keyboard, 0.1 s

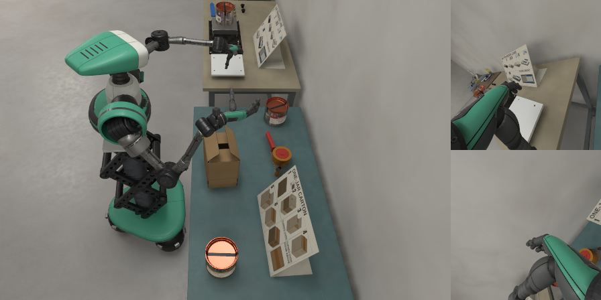R 113 864 1012, 30 -24 92, 94 25 -24, 96, tips 15 -12 123, 21 106 124, 5 107 126, -13 107 122, -28 104 102. L 97 1139 1655, 13 98 15, -60 19 -78, 96, tips 15 30 112, 21 -123 112, 4 -124 114, -13 -125 109, -29 -120 89. Base. Camera 2209, 3 77 64, 100 -4 0

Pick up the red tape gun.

B 1 0 -0.2
